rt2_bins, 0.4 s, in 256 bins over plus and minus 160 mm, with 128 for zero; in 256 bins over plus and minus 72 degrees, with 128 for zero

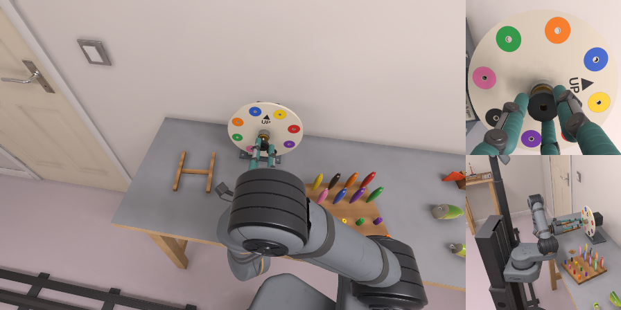R 391 364 165, 92 39 0, -21 50 84, 35. Base. Camera 3 210 667, 51 33 -79, 55 -84 0

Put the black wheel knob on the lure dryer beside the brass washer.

0 130 128 128 128 128 128 255 128 128 128
